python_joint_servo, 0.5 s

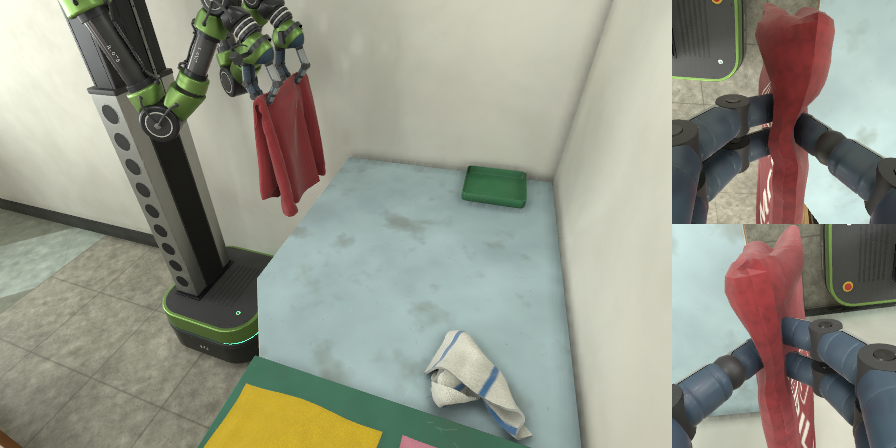R joints -26 9 138 -18 -109 -165, 433 -87 363, 0 0 -100, -100 2 0, 4, tips 0 -16 144, 12 4 145, -12 5 146. L joints -27 9 138 -17 -109 -165, 435 75 364, 0 0 -100, 100 -2 0, 2, tips 0 11 143, 12 -8 144, -12 -8 145. Torso joints 744. Base. Camera 988 -913 676, -33 73 -60, 93 37 -6
right.servo_j([-0.449, 0.150, 2.415, -0.315, -1.909, -2.877])
right.gripper.move(0.004)
right.move_thumb(0.000, -0.016, 0.144)
right.move_index(0.012, 0.004, 0.145)
right.move_middle(-0.012, 0.005, 0.146)
left.servo_j([-0.471, 0.159, 2.402, -0.298, -1.896, -2.882])
left.gripper.move(0.002)
left.move_thumb(0.000, 0.011, 0.143)
left.move_index(0.012, -0.008, 0.144)
left.move_middle(-0.012, -0.008, 0.145)
torso.move(0.744)
base.move(0.000, 0.000, 0.000)

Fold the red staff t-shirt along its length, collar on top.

right.servo_j([-0.448, 0.133, 2.408, -0.312, -1.885, -2.870])
right.gripper.move(0.000)
right.move_thumb(0.000, 0.014, 0.127)
right.move_index(0.012, -0.020, 0.131)
right.move_middle(-0.012, -0.021, 0.131)
left.servo_j([-0.471, 0.142, 2.394, -0.296, -1.872, -2.875])
left.gripper.move(0.000)
left.move_thumb(0.000, -0.017, 0.125)
left.move_index(0.012, 0.014, 0.133)
left.move_middle(-0.012, 0.016, 0.132)
torso.move(0.697)
